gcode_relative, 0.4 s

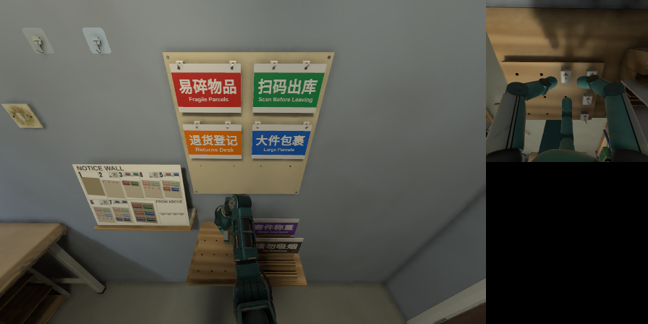R -2 533 62, 1 1 -100, 83 -56 0, 38, tips 0 -27 153, 24 14 153, -24 14 153. Base. Head 86 33. Camera 36 89 734, 6 84 -54, 100 -7 0

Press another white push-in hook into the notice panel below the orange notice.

G91 G1 X-0.9 Y0.3 Z-20.1 A-0.3 B-0.3 C-0.4 S38.0
